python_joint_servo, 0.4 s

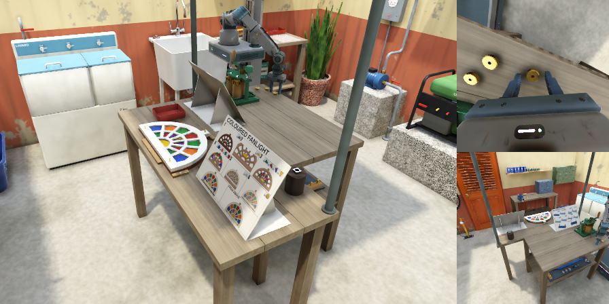R joints -67 70 41 84 -57 48 -77, 37 582 26, 1 0 -100, -44 90 0, 50. Torso joints 616. Base. Camera 1394 2257 870, -44 -73 -53, -86 50 3
arm.servo_j([-1.169, 1.226, 0.717, 1.464, -0.991, 0.843, -1.352])
arm.gripper.move(0.050)
torso.move(0.616)
base.move(0.000, 0.000, 0.000)

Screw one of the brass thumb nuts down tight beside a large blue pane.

arm.servo_j([-1.174, 1.242, 0.706, 1.458, -1.001, 0.828, -1.348])
